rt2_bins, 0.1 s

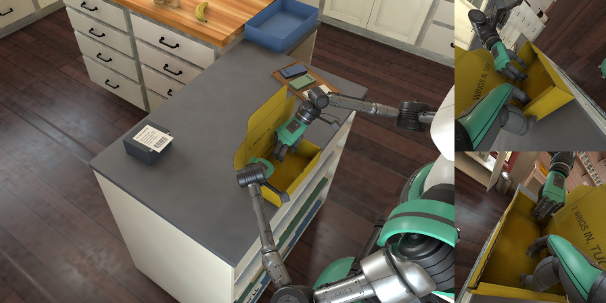R 491 -82 888, 6 -1 -100, 29 96 1, 39, tips 15 20 124, 24 74 125, 6 74 126, -10 40 66, -22 39 59. L 496 88 901, 24 -2 -97, -5 100 -3, 3, tips 15 -34 123, 24 -52 125, 9 -54 124, -10 -40 60, -21 -39 54. Base. Camera 157 704 1871, 39 -52 -76, -80 -59 0

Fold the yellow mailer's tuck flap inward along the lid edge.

0 128 128 124 128 128 128 148 128 128 128 128 128 128 128 128 128 128 128 128 128 128 128 128 128 128 128 128 128 249 127 135 130 129 124 129 129 124 129 128 128 129 128 128 129 128 128 128
